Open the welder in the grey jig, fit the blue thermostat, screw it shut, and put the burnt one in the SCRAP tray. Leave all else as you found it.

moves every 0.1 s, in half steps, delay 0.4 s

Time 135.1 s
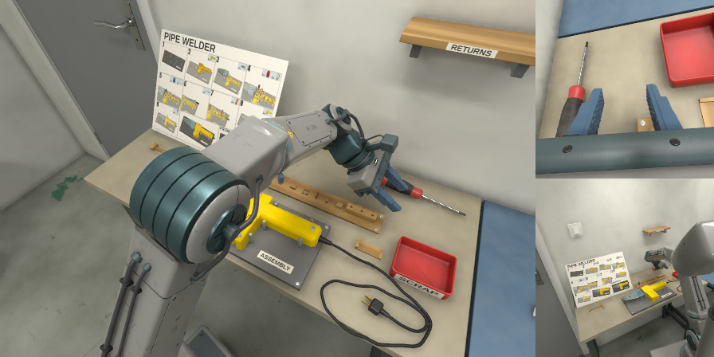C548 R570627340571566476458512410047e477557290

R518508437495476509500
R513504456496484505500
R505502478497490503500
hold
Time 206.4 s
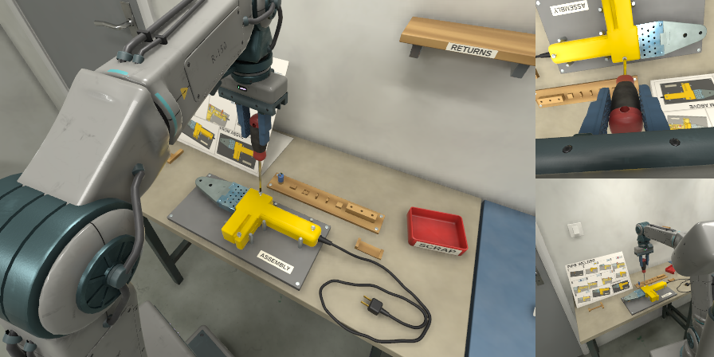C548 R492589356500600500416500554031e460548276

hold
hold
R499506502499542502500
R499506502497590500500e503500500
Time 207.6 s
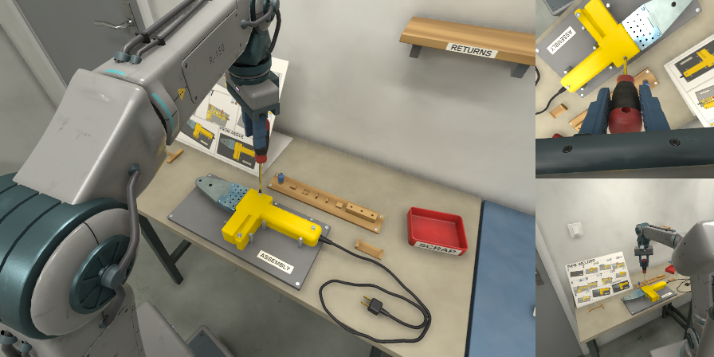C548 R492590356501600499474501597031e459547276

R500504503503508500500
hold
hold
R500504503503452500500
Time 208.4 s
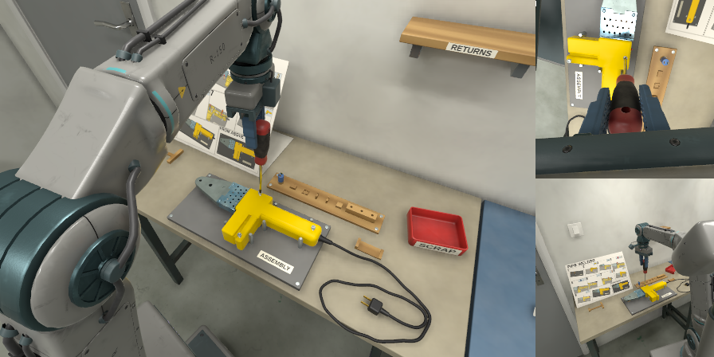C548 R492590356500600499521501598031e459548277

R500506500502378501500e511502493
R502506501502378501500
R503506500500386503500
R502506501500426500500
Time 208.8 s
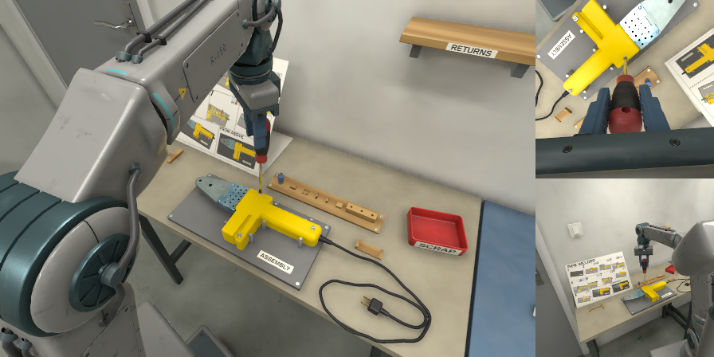C548 R492590356501600500441501581031e459547276

R502506501502468501500
hold
hold
R499506502500452500500
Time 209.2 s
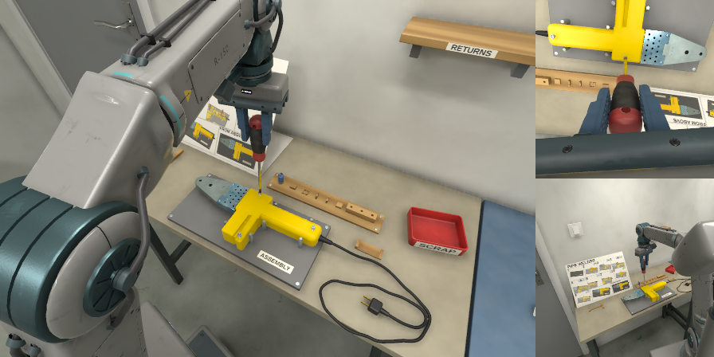C548 R492590356500600500402500521031e461548275

R502506501500404500500
R502506501500378500500
R503506503500376500500
R503504503500374500500
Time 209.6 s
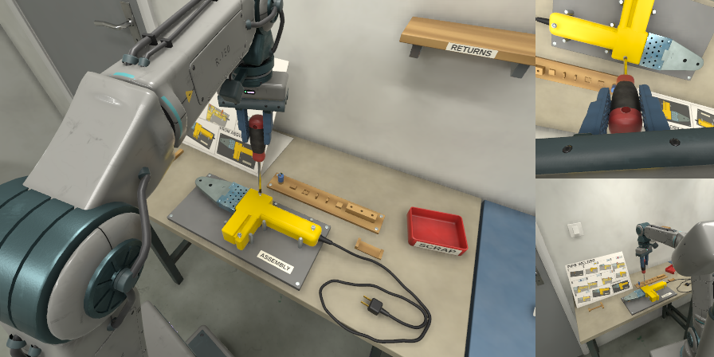C548 R492590356500600500400500508031e461548275

R503504503500374500500
R502504501500374500500e519504495
R500504503500382500500
R502504501500424500500
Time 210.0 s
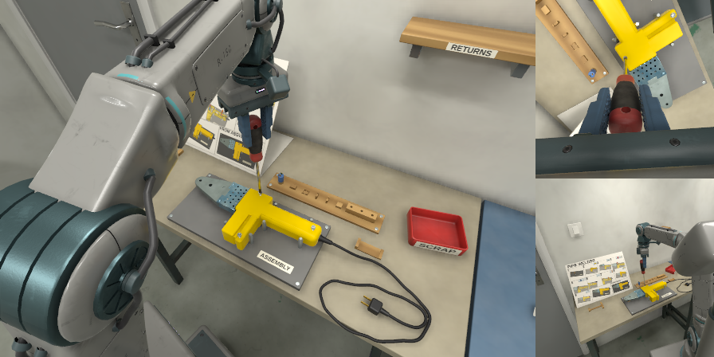C548 R492590356500600500422500438031e462548275

R502504501500468500500
hold
hold
R500498500500454500500
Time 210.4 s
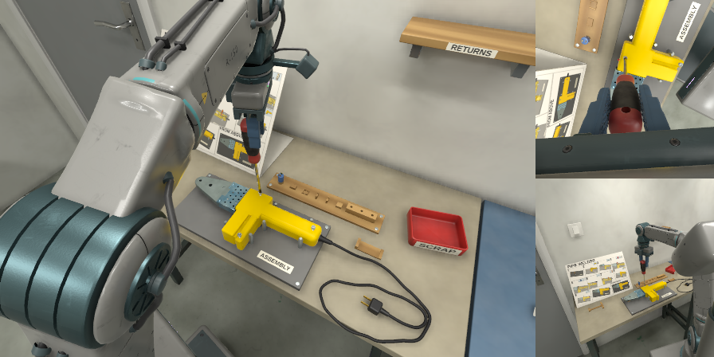C548 R492590356500600500496500400031e466549274

R497490500501414498500
R497476500501420498500
R497468500500456500500
R500478500499482502500
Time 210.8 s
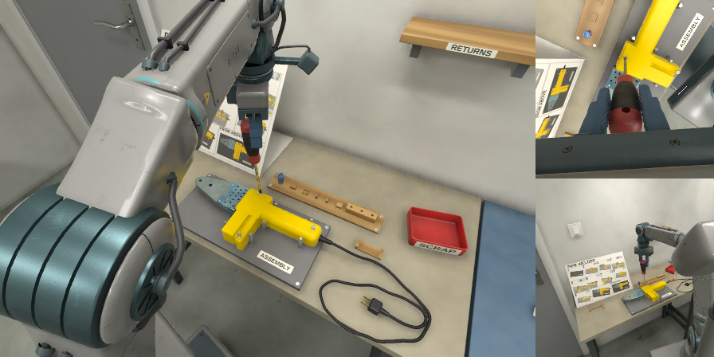C548 R492590356500600500510500400031e467549274

hold
hold
hold
R498496493500550500500
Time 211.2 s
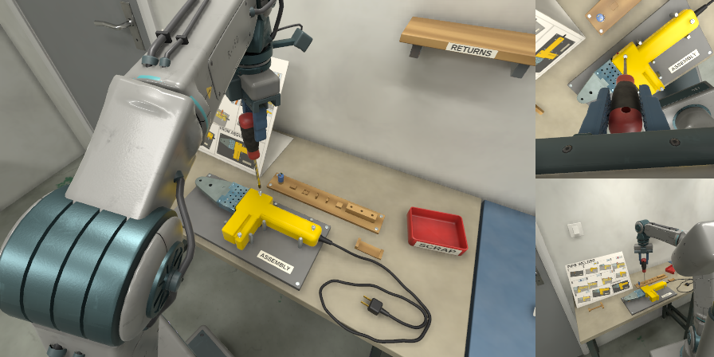C548 R492585356500600500546500411031e468550275

R494494482500600500500
R488494467501626498500
R486496454498626499500
R481496442498626499500
R480498436498626499500
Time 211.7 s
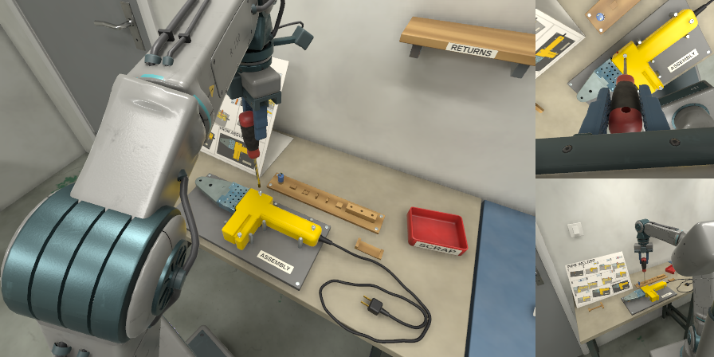C548 R492585355500600500527500404031e466549274

R477498434500626500500
R477500434499628502500
R478502440499628502500e414500481
R481504448497626500500
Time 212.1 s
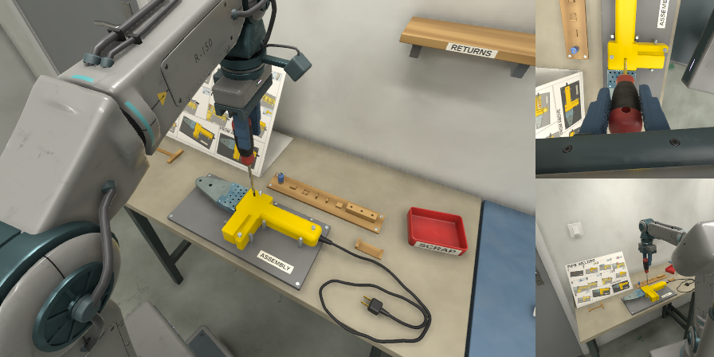C548 R489584347500600500452500413031e455546269

R486506460498626499500
R491504474498618499500
R495502488500578500500
hold
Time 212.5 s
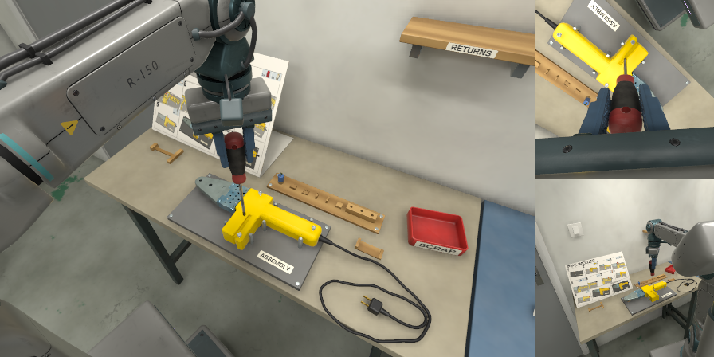C548 R484584333500600501400500495031e433545263

hold
R501500498500500500500
R501502498500502500500
R500512497500508500500
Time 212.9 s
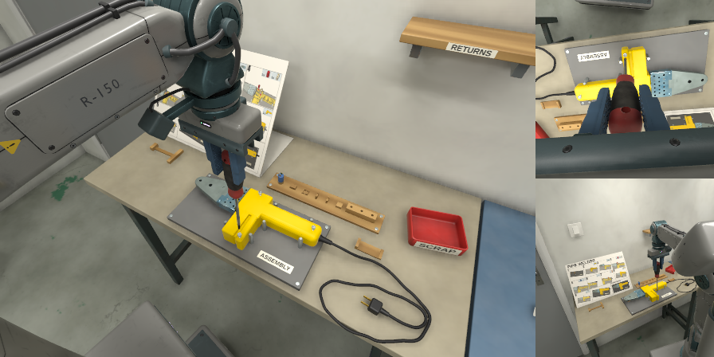C548 R482585328500600500418500557031e427546263

R500522497500514500500
R500526497500520500500e484502507
R501522498500528500500e484504510
R500512500498562499500e483504514
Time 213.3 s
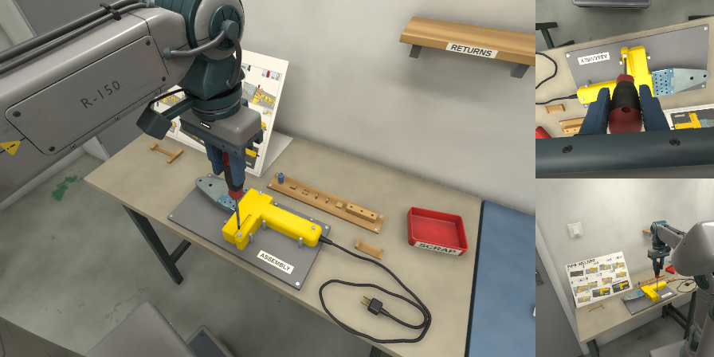C548 R482585328500600500419500559031e427546263

R499506502498600499500e478508520
R499506502498622499500
R499506502498626499500e464514537
R500506503500626500500
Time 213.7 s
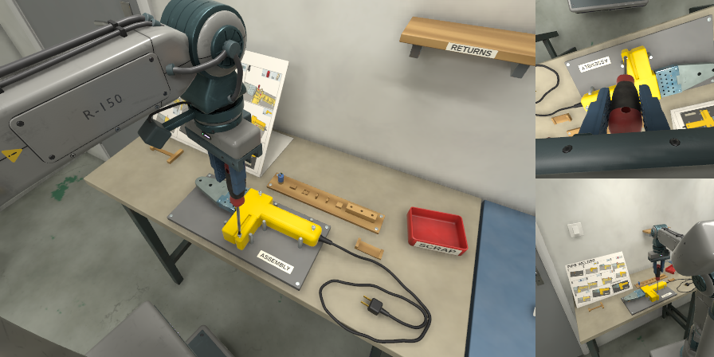C548 R482590328500600500431500573031e423546264

R500506503500626500500e457522558
R500506503498626499500
R500506503498618499500
R500506503498578499500
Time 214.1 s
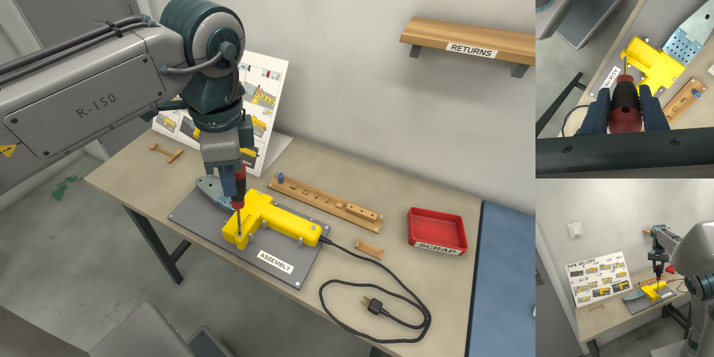C548 R482590328500600500508500600031e417549271

R502506501
R502506501501506498500
hold
hold
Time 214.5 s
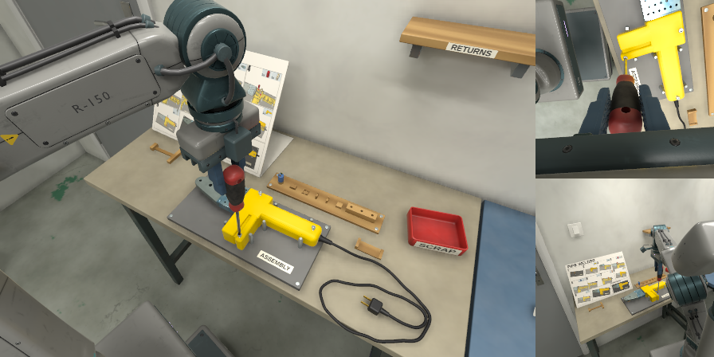C548 R482590328499600500579501561031e410553283

R502506501501450498500e508490475
R500506500501400498500
R501506498503374500500
R501506498502370501500e540476437
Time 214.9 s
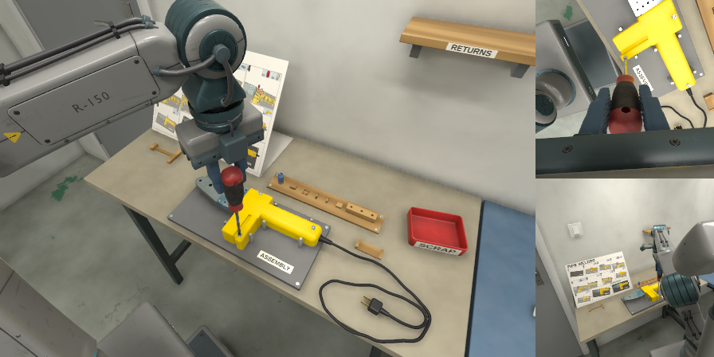C548 R482590328499600500583501556031e410554283

R503506500500370500500
R501506498500370500500
R501506498502370501500
R503506500500370500500e527492473
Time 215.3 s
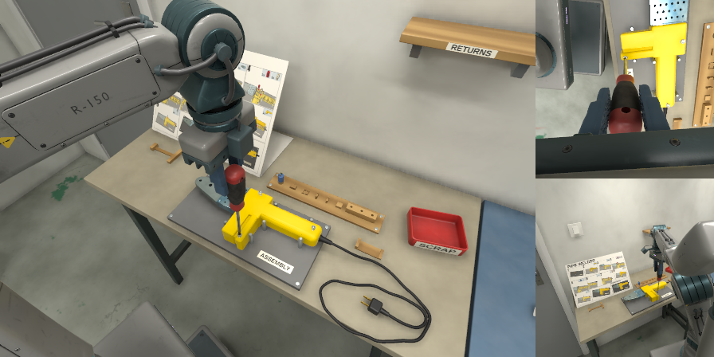C548 R482590328500600500532500595031e417549272

R503506500500372500500
R503506500500372500500
R503506500500370500500
R502506501498370499500
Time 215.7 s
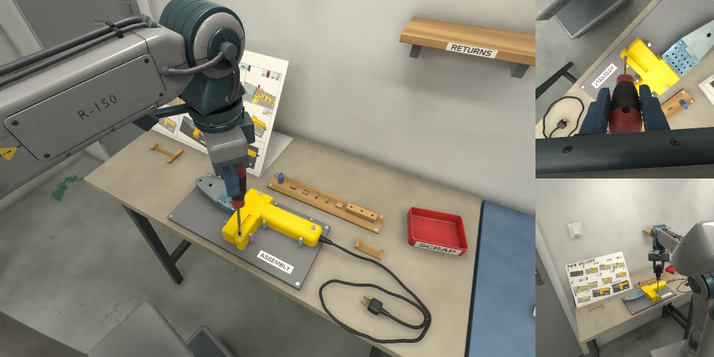C548 R482590328500600501455499590031e422547265

R503506503500370500500e515498492
R503506500500372500500
R502506501500372500500
R502506501498378499500
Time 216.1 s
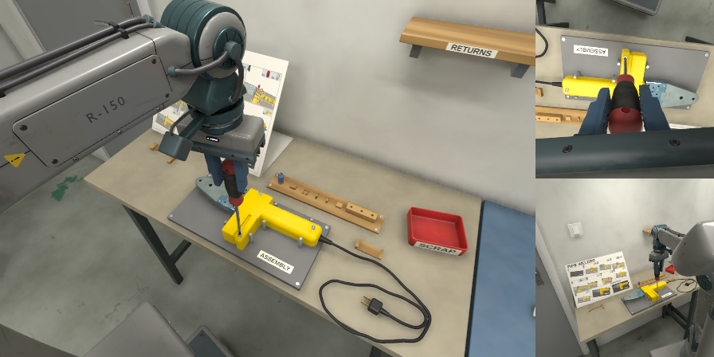C548 R482590328500600501402500521031e427546261

R502506501498420499500
R503506500498466499500
hold
hold
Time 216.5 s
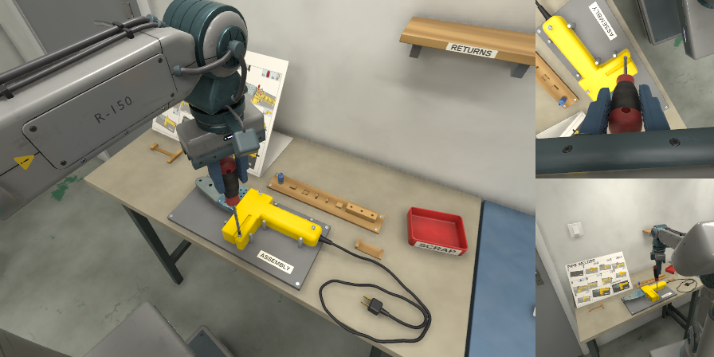C548 R482590328499600501429500429031e431545258

R499498502498452499500
R497490503500412497500
R497476503501420498500
R499470502500456500500
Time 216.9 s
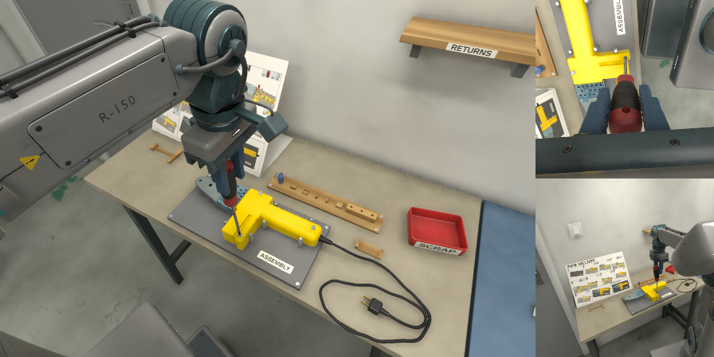C548 R482590328499600500449500414031e431545258

R500478500500482500500
hold
hold
hold
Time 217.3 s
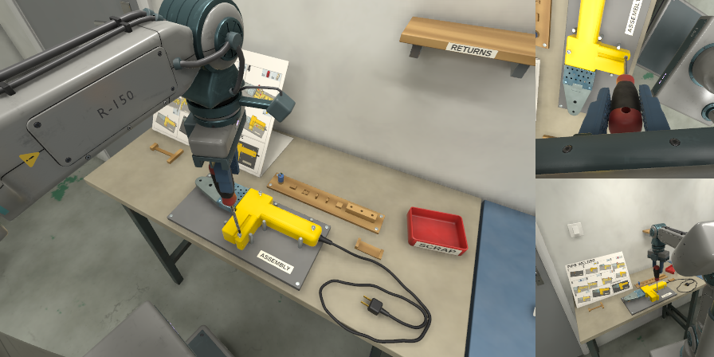C548 R482588329500600500488500401031e433545258

R512498502500546500500
R527494502500592500500
R547494503500616500500
R561496504500616500500
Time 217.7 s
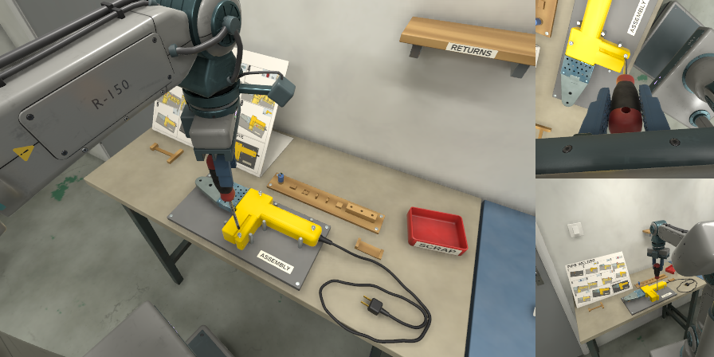C548 R482585329500600500496500400031e433545258

R579498506500616500500
R589498506500618500500
R591500506500618500500
R590502507500618500500
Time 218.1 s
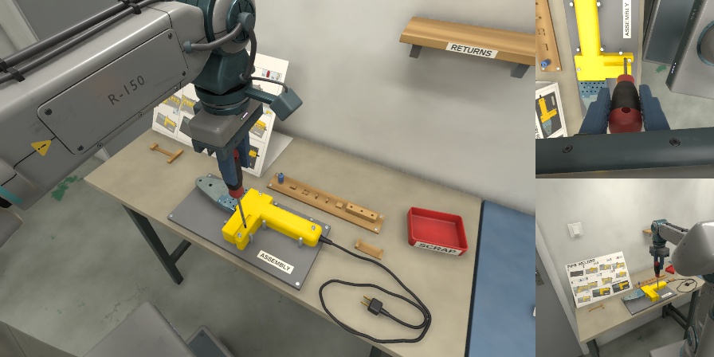C548 R488584329500600500439500420031e438544261

R583502507500616500500
R571504505498616499500
R551504504498618499500e545508512
R533506504500610500500
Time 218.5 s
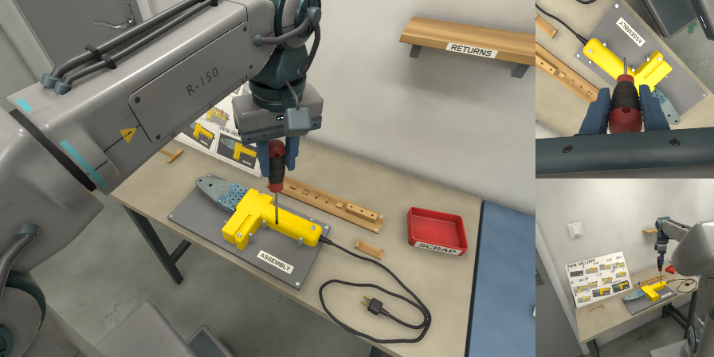C548 R504584330500600500402500480031e449545265

R517504501500572500500
hold
hold
R500498500501500498500
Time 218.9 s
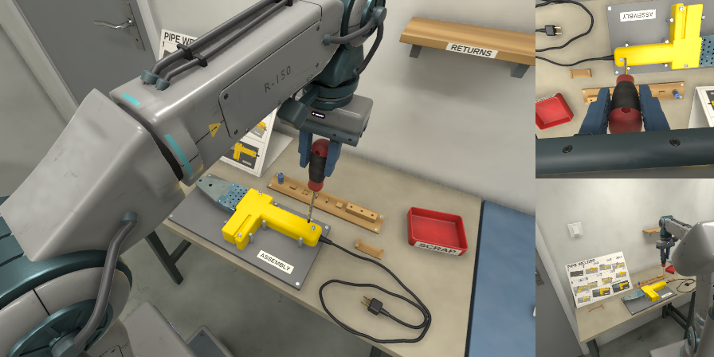C548 R519585331500600500425500567031e462547269

hold
hold
R500512500
R502524501
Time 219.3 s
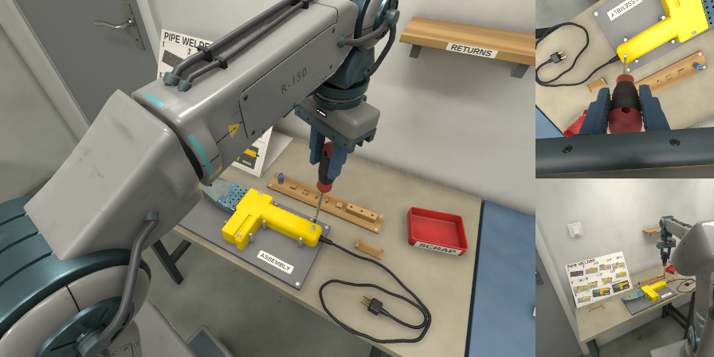C548 R521585331500600500441500581031e463547269

R500528500500492500500
R501522498500480500500
R500512500500458500500
R502512501499446502500
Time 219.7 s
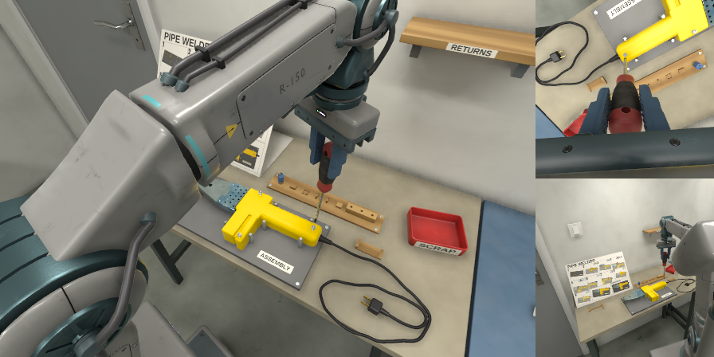C548 R521587332500600500442500581031e462547269

R502512501499458502500
hold
hold
hold
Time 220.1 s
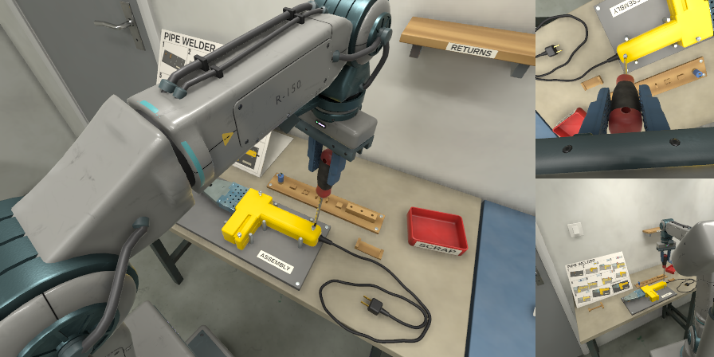C548 R521589332501600500427501568031e461547269

R503498500
R503486500
R503480500
R498484499499504502500
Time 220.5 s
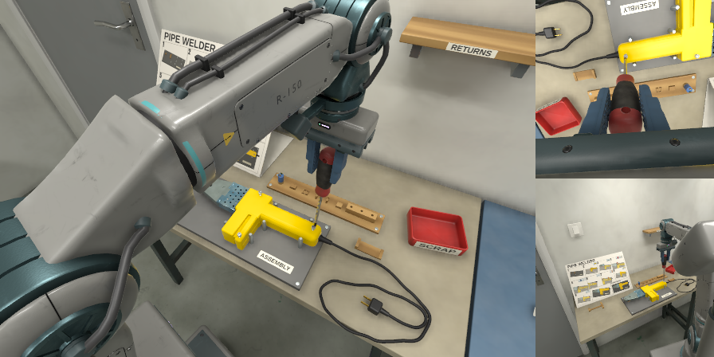C548 R521589332501600501419501558031e461547268

R500496500500522500500
R500504500500538500500
R500506500500532500500
R500506500
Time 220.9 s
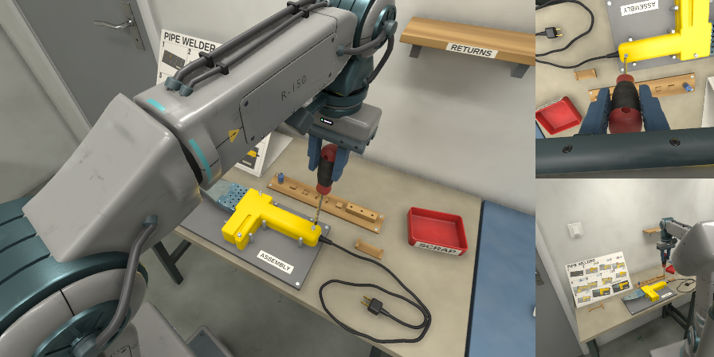C548 R521587332500600500419500558031e463547269

R500504500
hold
hold
R498500499500492500500
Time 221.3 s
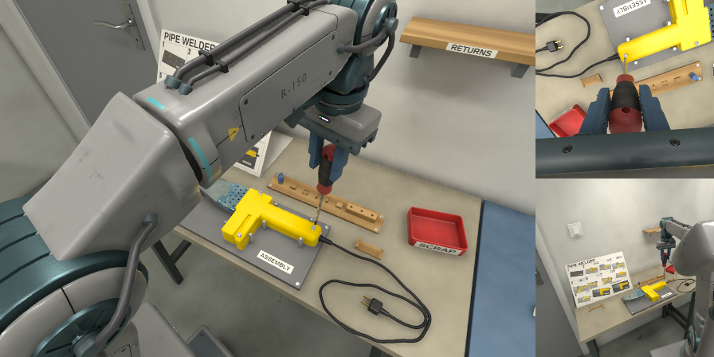C548 R521587332500600500432500573031e462547269

R498502499500486500500
R497504500500484500500
R497504500500484500500
R498510499500482500500
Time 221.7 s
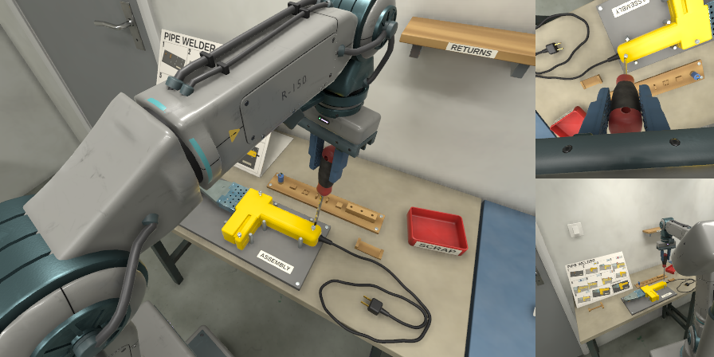C548 R521588332500600500431500573031e462547269

R498514499500474500500
R500512500500448500500
R500506500500428500500
R503506500502446501500
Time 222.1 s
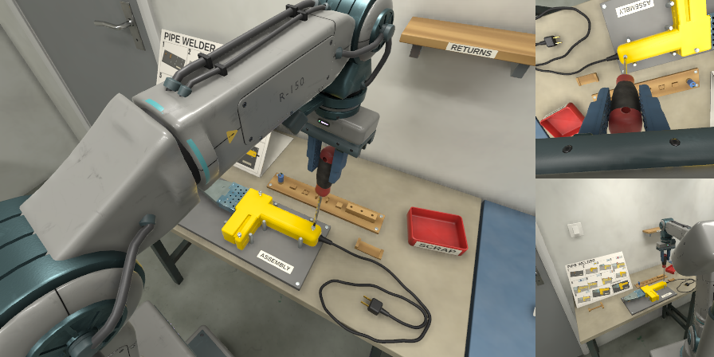C548 R521589331500600500423500564031e462547269

R503506500502476501500
hold
hold
R502506501500462500500
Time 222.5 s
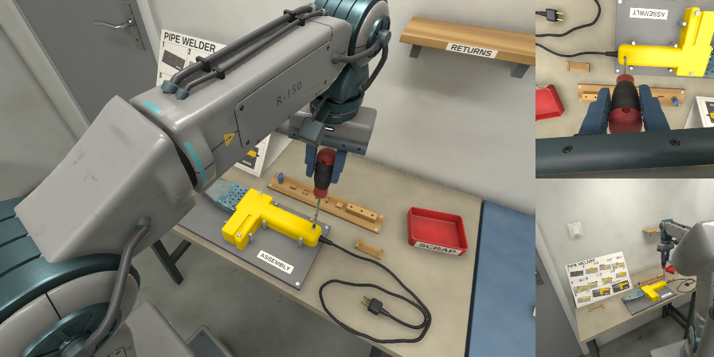C548 R521590331500600500405500530031e461547268

R502504501500422500500
R502498501500394500500
R503490503500392500500
R502476501500420500500
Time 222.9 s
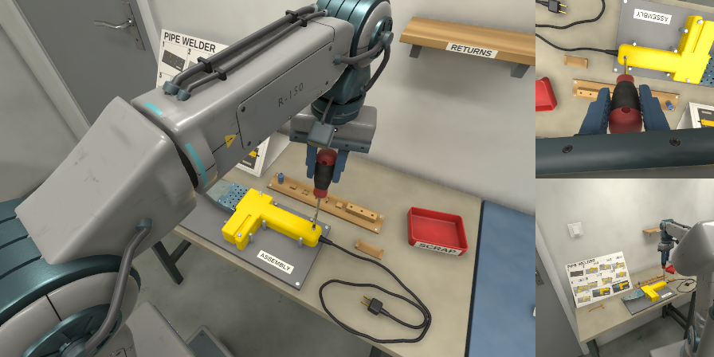C548 R521590331500600500402500519031e461547268

R502468501500456500500
R500478500500482500500
R500492500
hold
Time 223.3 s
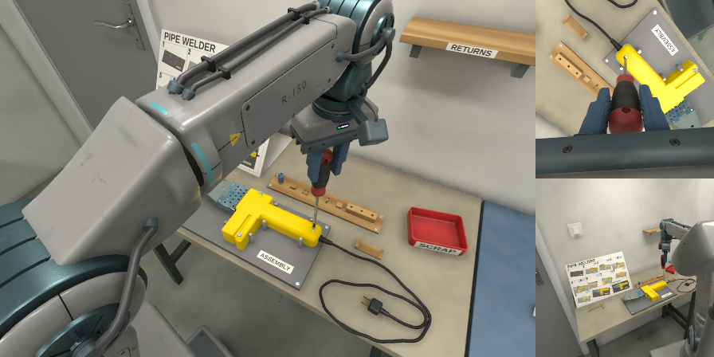C548 R521588332500600500412500453031e463547268

hold
R508494506498498496500
R517488511495498491500
R529494522492496485500e531510516
R539502528488494480500
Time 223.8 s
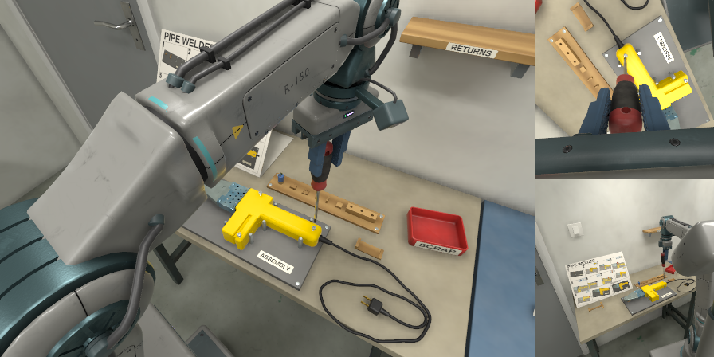C548 R521585332500600500416500446031e464547269

R553512536483490473500
R558516543479488469500
R565522547477488468500
R572526547477488465500
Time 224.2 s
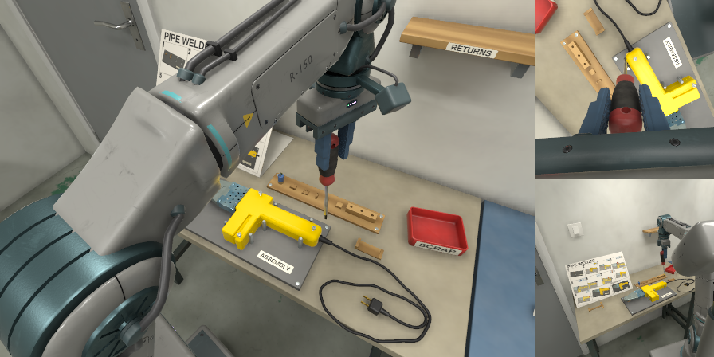C548 R525584335508600496417504444031e467548271

R575530547475490464500
R575532547474490465500
R577538546473490467500
R581542544473488467500
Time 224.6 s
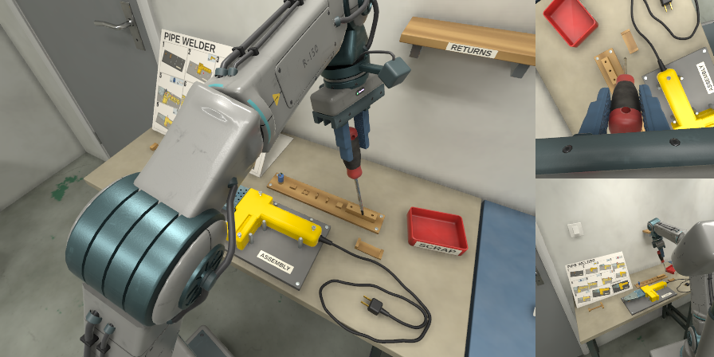C548 R540588344532593481424513436031e477554282

R582546542471490466500
R583548541471490466500
R586552541470492467500
R587554536472492468500
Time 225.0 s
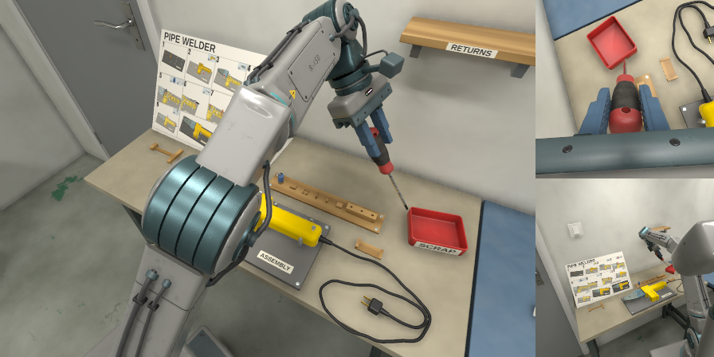C548 R553594353551580469432516429031e482560292

R582568530473494473500e535572555
R570576522478494476500
R550582515484496484500
R525578508492498491500
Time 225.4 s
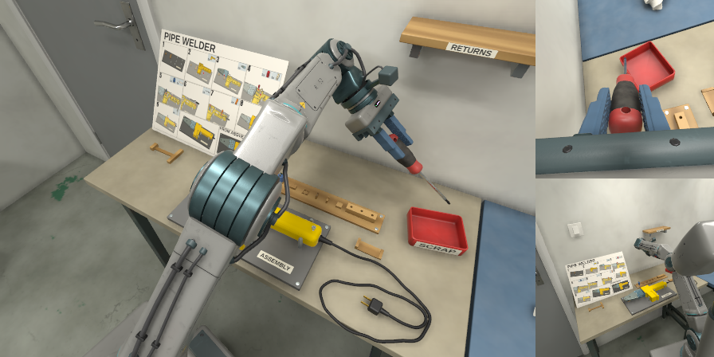C548 R570604361570558458440515422031e488571306

R509564502
R504546498
R501524498
R498508499
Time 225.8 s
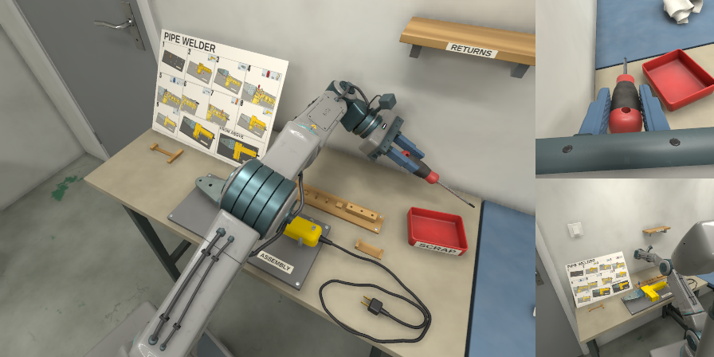C548 R583620366578541453445512418031e494585316

hold
hold
R496510505503500505508
R494522508507498511500
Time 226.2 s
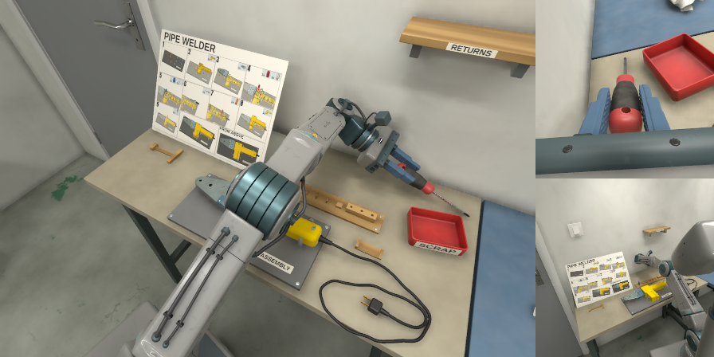C548 R584628366579540453445512417031e495588318

R492530509508498515500
R494528508510498513500
R495528509510498513500
R495528509508498512500
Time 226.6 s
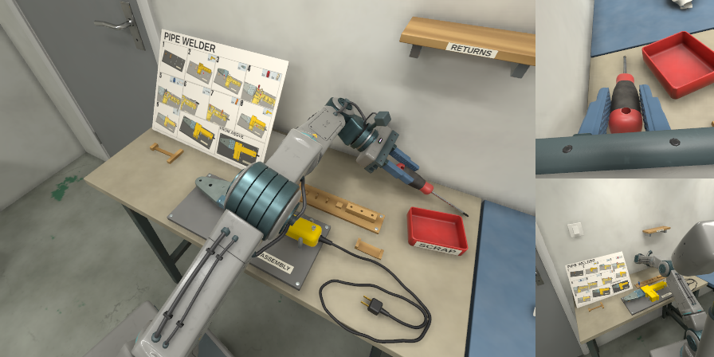C548 R583630367578544455445512418032e496588318

R498524506508498512500
R498522506507498511500
R496520505507498511500
R498520506505498509500
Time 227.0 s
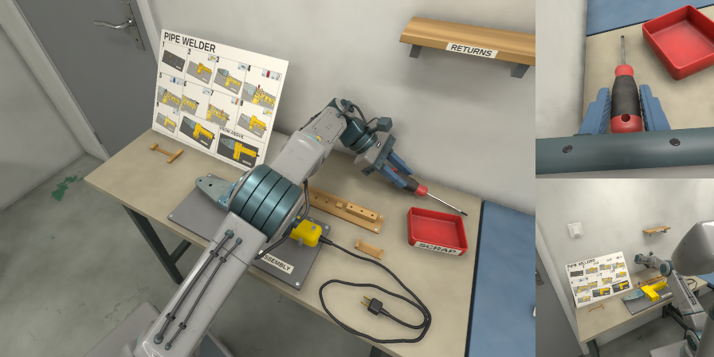C548 R582635368574552458445512417032e497588317

R499514502506500508500
R500516503505500507500
hold
hold
